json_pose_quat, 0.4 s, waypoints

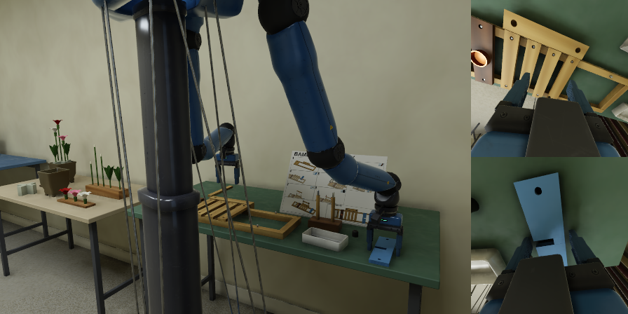R 514 -271 812, 0 0 -100, 31 -95 0, 76. L 379 381 955, 0 0 -100, 48 -88 0, 76. Base. Camera -507 -740 1306, 63 76 -17, 77 -64 -2
{"right": {"position": [0.514, -0.271, 0.812], "rotation": [0.002, -0.988, -0.156, -0.002], "gripper": 0.076}, "left": {"position": [0.379, 0.381, 0.955], "rotation": [0.000, -0.968, -0.249, -0.001], "gripper": 0.076}, "base": [0.000, 0.000, 0.000]}

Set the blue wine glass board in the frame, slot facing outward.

{"right": {"gripper": 0.022}}
